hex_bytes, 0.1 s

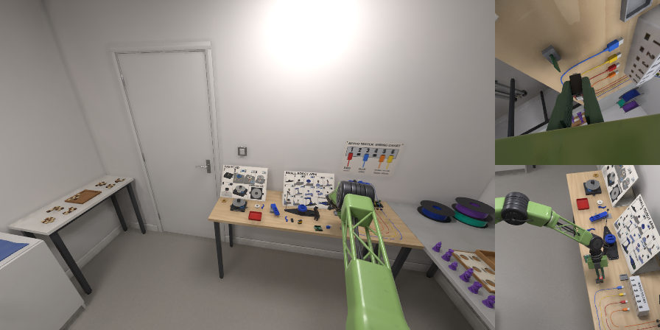R 719 899 994, 56 83 5, 31 -26 92, 17. Base. Camera 970, 0 42 91, 100 0 0

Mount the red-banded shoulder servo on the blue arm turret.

8108377E37AC8558C0FFF800800800
